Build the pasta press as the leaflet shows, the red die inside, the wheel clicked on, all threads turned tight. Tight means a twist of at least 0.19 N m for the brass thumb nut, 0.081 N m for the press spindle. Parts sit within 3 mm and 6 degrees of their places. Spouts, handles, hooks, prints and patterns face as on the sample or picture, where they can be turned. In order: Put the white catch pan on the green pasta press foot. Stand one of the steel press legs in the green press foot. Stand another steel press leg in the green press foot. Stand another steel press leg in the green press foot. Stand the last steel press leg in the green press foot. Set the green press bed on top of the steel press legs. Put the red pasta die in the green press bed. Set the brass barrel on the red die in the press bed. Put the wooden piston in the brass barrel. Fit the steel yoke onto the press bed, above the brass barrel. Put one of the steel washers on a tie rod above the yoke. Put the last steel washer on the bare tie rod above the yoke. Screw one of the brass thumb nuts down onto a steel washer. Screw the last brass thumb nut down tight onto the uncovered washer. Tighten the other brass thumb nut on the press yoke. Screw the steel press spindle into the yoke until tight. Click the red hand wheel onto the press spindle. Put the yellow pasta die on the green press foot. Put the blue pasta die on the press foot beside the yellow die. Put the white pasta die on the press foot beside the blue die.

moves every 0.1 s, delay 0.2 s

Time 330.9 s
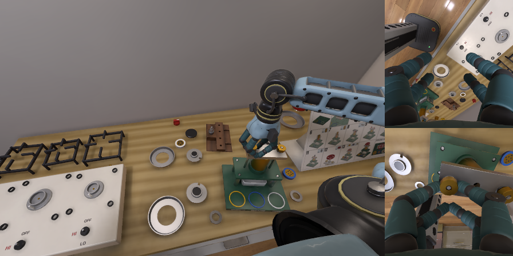C546 R551610330500600492600500494019t518483630i519518631m481506626r481494626e613548290 L419562257500600500426500568049t519533631i519467631m481467631r481533631e380540200 E471546

R492499504500569500500
R494499506500569501500
R495499507500570501500
R497499508501570500500
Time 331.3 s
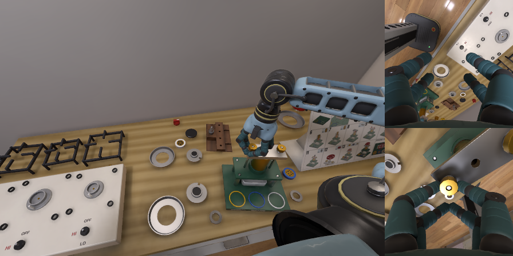C546 R548609332494600495563500423019t518483630i519518631m481506626r481494626e613548290 L419562257500600500427500568049t519533631i519467631m481467631r481533631e380539200 E471546

R499499509500570500500
R501499509500569500500
R503499508500569500500
R505499507501569500500
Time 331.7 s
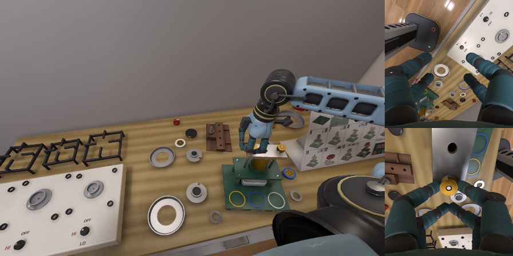C546 R547609335492600501486500401019t518483630i519518631m481506626r481494626e613548290 L419562257500600500427500568049t519533631i519467631m481467631r481533631e380539200 E471546

R507499506501570500500e501504500
R508499505500570500500i499477489m500491495r500509495e500503501
R509499503500570500500t500511496i499482492m500493496r500507496e501504501
R510499501500570500500t500504499i500494498m500498499r500502499e500500501
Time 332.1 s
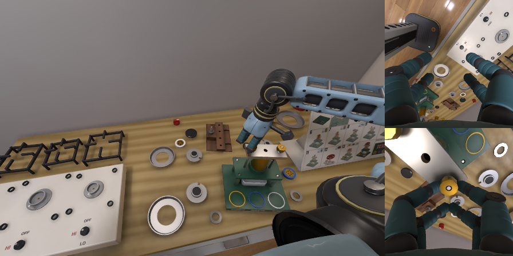C546 R549609339495600507417500444019t518483630i519518631m481506626r481494626e613548290 L419562257500600500427500568049t519533631i519467631m481467631r481533631e380539200 E471546

R510499499500566500500t500499500i500501500m500501500r500499500e499499501
R507499498500546500500t500497500i500503500m500503500r500497500e499499501
R503499498500524500500t500495500i500505500m500505500r500495500e500501501
Rt500494500i500505500m500511503r500489503
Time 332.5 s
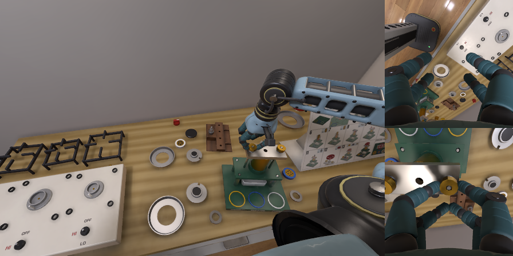C546 R552610339502600508402500521022t518481631i519520631m481507627r481493627e613548290 L419562257500600500426500568049t519533631i519467631m481467631r481533631e380540200 E471546

Rt500497500i500503500m500512503r500488503
R501500499m500511503r500489503
Rm500507502r500492502
R500500499500496500500
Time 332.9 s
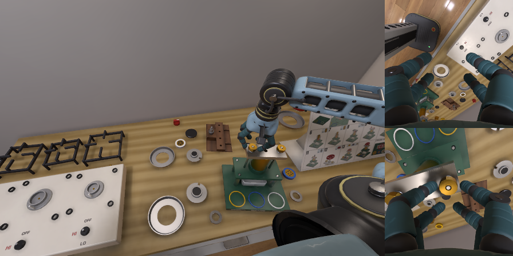C546 R553610339503600508406500533032t518476631i519524631m481518629r481483629e613548290 L419562257500600500426500568049t519533631i519467631m481467631r481533631e380540200 E471546

R497500500500477500500m500503501r500497501
R493499500500455500500
R491499499501439500500
R490499497501433500500
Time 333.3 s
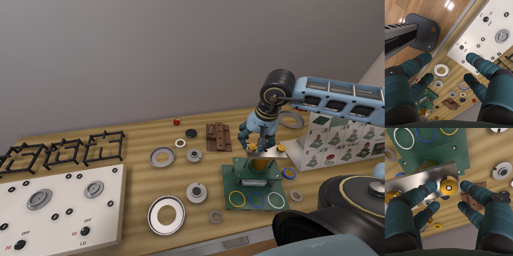C546 R552610339502600508402500519032t518476631i519524631m481523631r481477631e613548290 L419562257500600500426500568049t519533631i519467631m481467631r481533631e380540200 E471546

R491499494500431500500
R492499492500430500500
R493500491500430500500
R495500490500431500500
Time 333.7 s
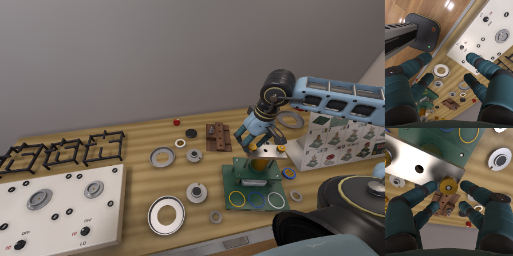C546 R549610339495600507417500444032t518476631i519524631m481524631r481476631e613548290 L419562257500600500426500568049t519533631i519467631m481467631r481533631e380540200 E471546

R496500490500431500500
R499499489500431500500e500504501
R501499489500430500500
R503499489501430500500
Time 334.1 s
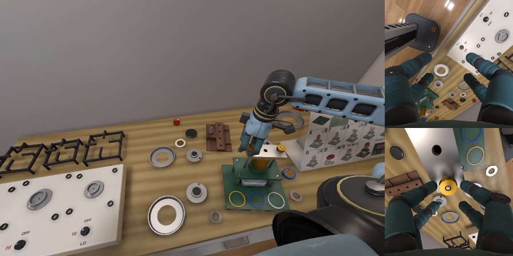C546 R547610335492600501486500401032t518476631i519524631m481524631r481476631e613548290 L419562257500600500426500568049t519533631i519467631m481467631r481533631e380540200 E471546

R505500489500430500500
R507500491500431500500
R509500493500431500500
R509499495500431500500
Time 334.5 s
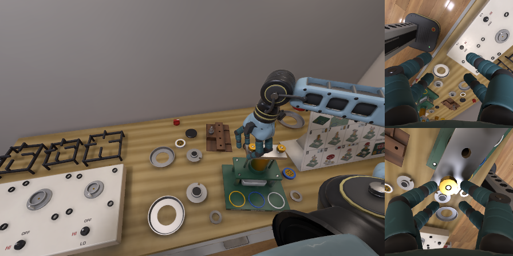C546 R548610332494600495564500423032t518476631i519524631m481524631r481476631e613548290 L419562257500600500426500568049t519533631i519467631m481467631r481533631e380540200 E471546

R510499496500431500500
R510499498500431500500
R511500500500430500500
R510500502501430500500e500503500
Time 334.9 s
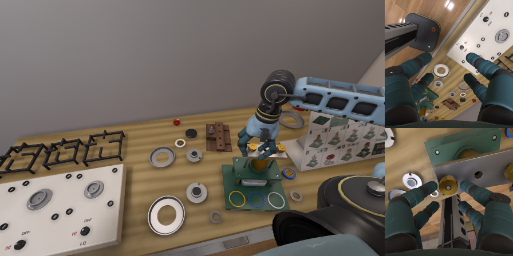C546 R551610330499600492600500495032t518476631i519524631m481524631r481476631e613548290 L419562257500600500426500568049t519533631i519467631m481467631r481533631e380540200 E471546

R509500505501430500500
R507499506500431499500
R506499508500431499500
R504499508500431499500
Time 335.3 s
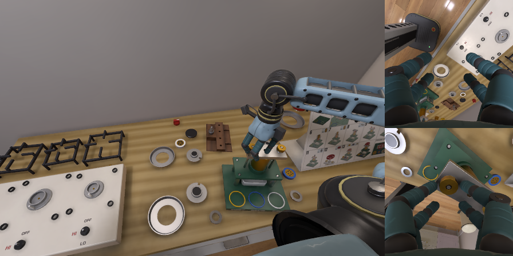C546 R555610332505600495571500570032t518476631i519524631m481524631r481476631e613548290 L419562257500600500426500568049t519533631i519467631m481467631r481533631e380540200 E471546

R502500509500431500500
R500500509500431500500t500504500i500495500m500496500r500504500
R498500509500430500500
R496499508500434500500t500504500i500495500m500496500r500504500
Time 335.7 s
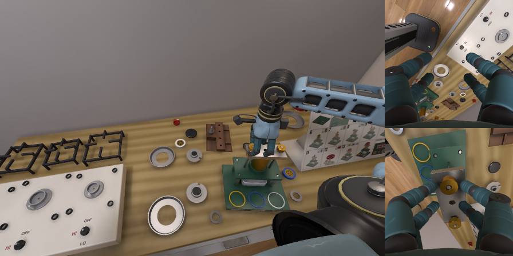C546 R556610335508600500497500600032t518476631i519524631m481524631r481476631e613548290 L419562257500600500427500568049t519533631i519467631m481467631r481533631e380539200 E471546

R497499505500453500500t500504500i500495500m500496500r500504500
Rt500504500i500499500m500496500r500504500
Rt500504499i500491497m500492498r500508498
Rt500516493i500473487m500476488r500524488
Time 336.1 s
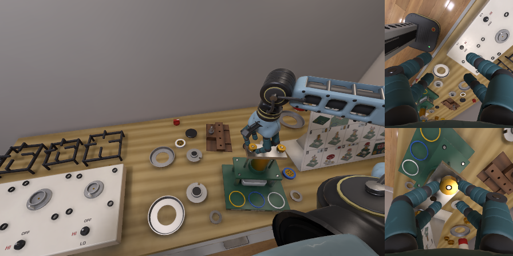C546 R555610338506600505433500575022t518481631i519520631m481519631r481481631e613548290 L419562257500600500426500568049t519533631i519467631m481467631r481533631e380539200 E471546

Rt500525487i500460475m500464477r500536477
R500499498501504500500i500462477m500473482r500527482
R502499495501523500500t500523489i500463478m500478487r500522487
R503499493500545500500i500464480m500480488r500520488e501505501
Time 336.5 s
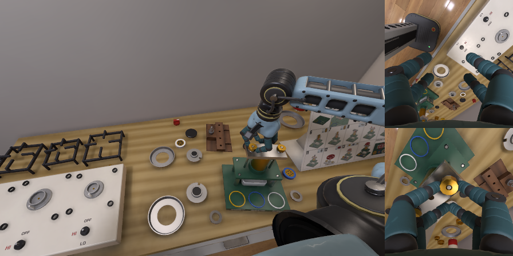C546 R555610338506600506431500573018t518483630i519518631m481505626r481495626e613547290 L419562257500600500426500568049t519533631i519467631m481467631r481533631e380539200 E471546

R504499490500561500500t501522490i500465480
R502499489500567500500t501521491i500466482m500481489r500519489
R501499488500569500500t501520492i500467483m500483490r500517490
R498499489500570501500t500519492i500468484m500484491
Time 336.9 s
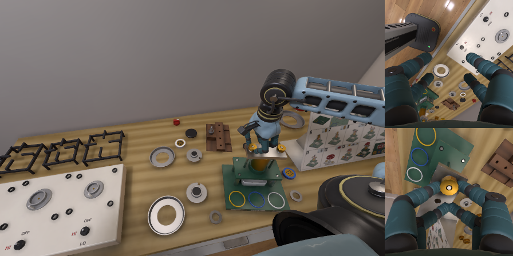C546 R556610336508600503476499597018t518483630i519518631m481505626r481495626e613548290 L419562257500600500427500568049t519533631i519467631m481467631r481533631e380540200 E471546

R496499489500570501500t500518493i500470485m500485492r500515492
R495499490500569500500t500517493i500471486m500486493r500514493
R493499492500569500500i500472487m500487493r500513493
R492499493500569500500t500516494i500474488m500488494r500512494
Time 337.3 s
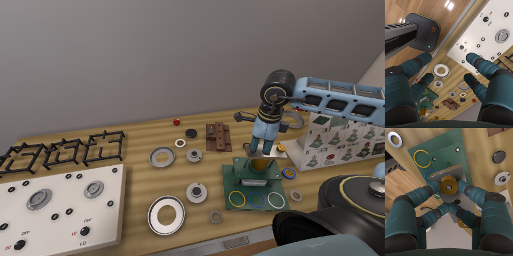C546 R555610332507600496556500583018t519483630i519518631m481505627r481495627e613548290 L419562257500600500426500568049t519533631i519467631m481467631r481533631e380540200 E471546

R491499495500570501500t500515494m500489494r500511494
R490499497500570501500i500475489m500490495r500510495
R490499499500570501500t500514495i500476490m500491495r500509495
R490500502500570500500i500477490e500502501
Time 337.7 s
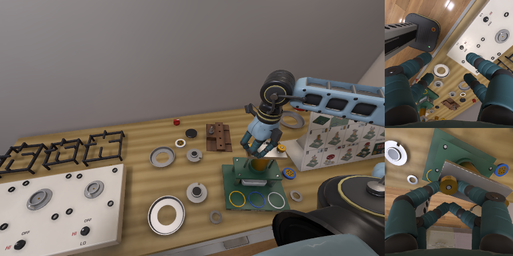C546 R552610330501600492599500515019t518482630i519518631m481506627r481495627e614548290 L419562257500600500427500568049t519533631i519467631m481467631r481533631e380540200 E471546

R491500503500569500500e500504501
R492499505500569500500t500514495m500492496r500508496
R494499507500569500500t500513495i500478491
R496500508500570500500i500479491m500493496
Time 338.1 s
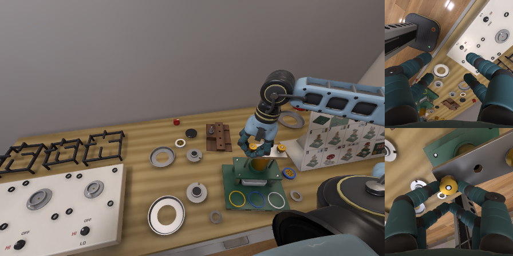C546 R549610331495600494578500437019t518482630i519517631m481506627r481494627e613548290 L419562257500600500426500568049t519533631i519467631m481467631r481533631e380539200 E471546

R498500509500570500500r500507496
R500499509501570501500
R502499509501569501500
R504500508500569500500
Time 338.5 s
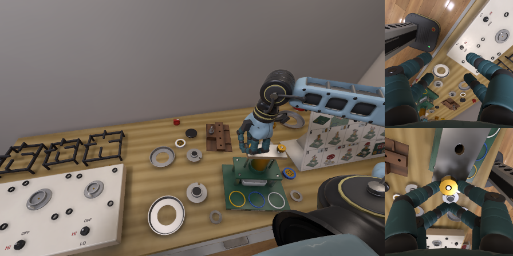C546 R547610335492600499506500400019t518482630i519517631m481506627r481494627e614548290 L419562257500600500426500568049t519533631i519467631m481467631r481533631e380539200 E471546

R506500507500569500500t500514495i500478490m500492496r500508496
R508499506500570500500e500503501
R509499504500570500500
R510499503500570501500t501511496i500483493m500493497r500507497
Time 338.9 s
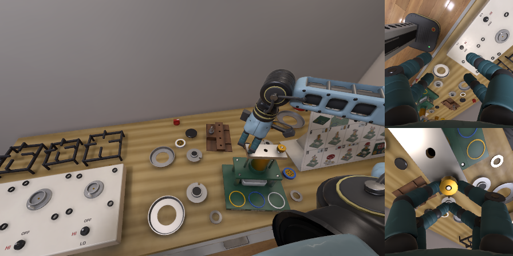C546 R548610338494600506431500428019t518482630i519517631m481506627r481494627e613547290 L419562257500600500426500568049t519533631i519467631m481467631r481533631e380539200 E471546

R511500500500569500500t500504499i500494498m500498499r500502499
R511499499500566500500t500499500i500501500m500501500r500499500
R507499498500546500500t500496500i500503500m500503500r500497500
R504499498501525500500t500495500i500504500m500505500r500495500
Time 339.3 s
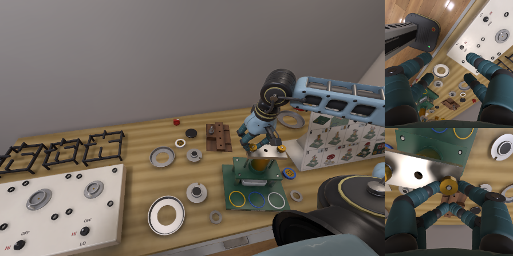C546 R552610339500600508400500502020t518482630i519519631m481507627r481494627e613548290 L419562257500600500426500568049t519533631i519467631m481467631r481533631e380539200 E471546

Rt500494500i500505499m500511502r500488502
Rt500498500i500503500m500512503r500487503
R500500499m500511503r500489503
R499500499500496500500m500507502r500493502
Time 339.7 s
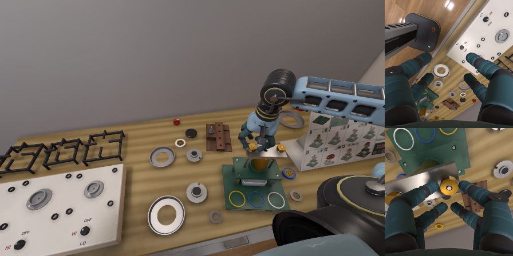C546 R553610339503600509406500533031t518476631i519523631m481514628r481486628e613547290 L419562257500600500426500568049t519533631i519467631m481467631r481533631e380539200 E471546

R496500499500476500500t501500500m500504501
R493499499500454500500m500503501
R491499499500439500500
R490499497500433500500
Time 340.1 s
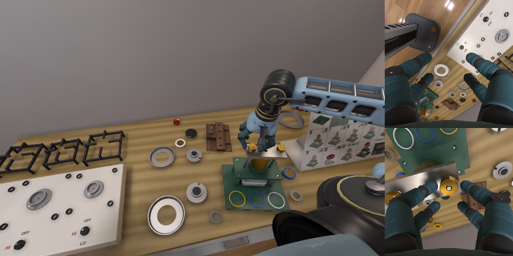C546 R552610339502600509402500519032t518476631i519524631m481522630r481477631e613547290 L419562257500600500427500568049t519533631i519467631m481467631r481533631e380539200 E471546

R491500495500431500500r500499500
R492500493500431499500e501505501
R493500492500431500500e500504501
R494499491500431500500e500502501
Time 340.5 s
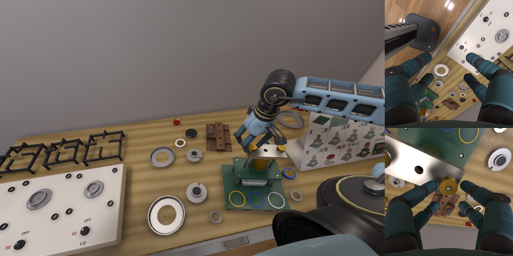C546 R549610338495600507417500444032t519476631i519524631m481524631r481477631e613547290 L419562257500600500426500568049t519533631i519467631m481467631r481533631e380539200 E471546

R496499489500431500500e500501501
R498499488501431500500
R501499488500430500500
R503500489500430500500
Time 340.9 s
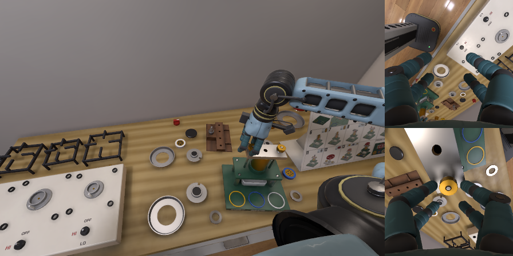C546 R547610335492600501485500401032t519476631i519524631m481524631r481476631e613548290 L419562257500600500426500568049t519533631i519467631m481467631r481533631e380539200 E471546

R505500490500431500500
R506500491500431500500
R508499493500431500500
R509499494500431500500
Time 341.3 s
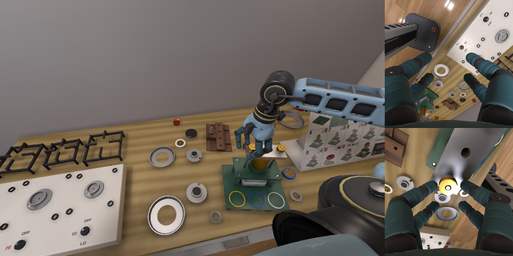C546 R548610332493600495563500422032t519476631i519524631m481524631r481476631e613548290 L419562257500600500426500568049t519533631i519467631m481467631r481533631e380540200 E471546

R510500496500431500500
R511500498501431500500
R511500500501431500500
R510499503500431500500e500504501
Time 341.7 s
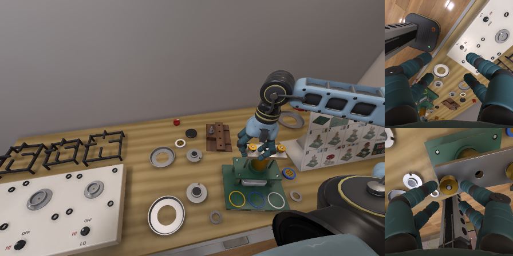C546 R551610330499600492600500494032t519476631i519524631m481524631r481476631e613548290 L419562257500600500426500568049t519533631i519467631m481467631r481533631e380540200 E471546

R509499504500431499500
R507499507500430499500t500504501i500495500m500495500r500504501
R506500508500430500500
R504500508500434500500t500504500i500495500m500495500r500504500
